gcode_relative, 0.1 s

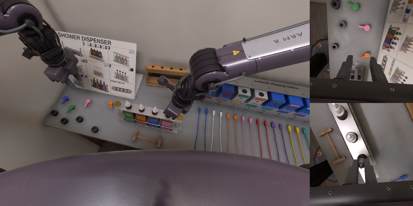R 363 -65 170, 13 20 -97, 84 -55 0, 12. L 469 321 226, 0 0 -100, 98 -22 0, 35. Base. Camera 121 1 679, 48 -1 -88, -1 -100 0

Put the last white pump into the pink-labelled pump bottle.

T1 G91 G1 X0.5 Y-0.3 Z-3.6 A0.0 B0.0 C0.0 S8.9
